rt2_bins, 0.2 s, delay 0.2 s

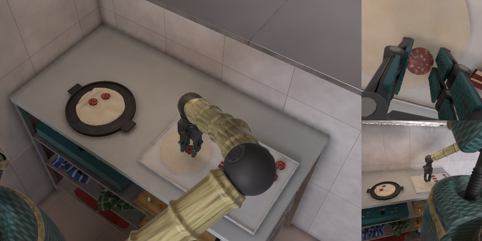R 730 -128 71, -1 0 -100, 2 -100 0, 34. Camera -16 -600 1340, 51 35 -78, 55 -83 -1

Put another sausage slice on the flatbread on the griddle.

0 124 166 128 128 128 128 180
